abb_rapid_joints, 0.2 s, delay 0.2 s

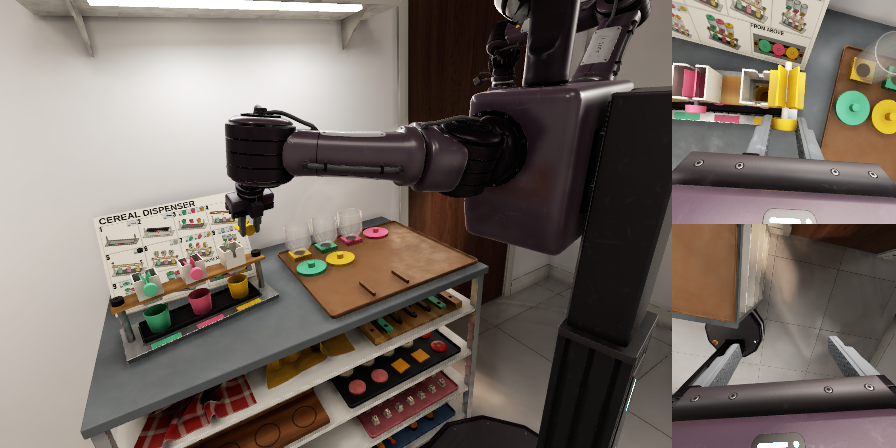R joints 7 143 -8 102 -78 52 97, 361 -469 1210, 0 0 -100, 7 -100 0, 110. L joints 109 63 -107 91 -67 -2 -65, 603 366 1031, 42 -2 -91, -4 -100 0, 29. Torso joints 746. Base. Camera -214 698 1355, 74 -57 -36, -63 -77 -8
T_ROB_R: MoveAbsJ [7.2,143.5,-7.6,102.4,-77.7,52.0,97.2], vmax, fine, tool0;
T_ROB_R: g_MoveTo 110.0;
T_ROB_L: MoveAbsJ [108.7,63.1,-107.1,90.8,-66.6,-2.2,-64.8], vmax, fine, tool0;
T_ROB_L: g_MoveTo 29.0;
Set_torso [745.6];
Set_base [0.0,0.0,0.0];

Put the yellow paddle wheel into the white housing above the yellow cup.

T_ROB_R: MoveAbsJ [7.3,143.5,-7.7,102.5,-77.7,52.0,97.2], vmax, fine, tool0;
T_ROB_L: MoveAbsJ [105.4,63.7,-108.0,83.4,-62.7,-0.4,-71.9], vmax, fine, tool0;
T_ROB_L: g_MoveTo 20.0;
Set_base [0.0,0.1,0.0];
